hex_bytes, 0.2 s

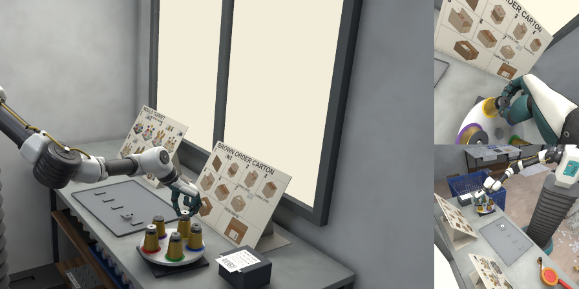R -60 691 1371, 0 100 0, 94 0 34, 22, tips 15 29 124, 24 66 125, 6 66 126, -10 43 56, -22 42 51. Base. Camera 827, 2 31 95, 100 -7 0

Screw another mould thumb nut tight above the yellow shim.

80180B7FE800800800ECA806809802800800800800800800800800800800800800800800800
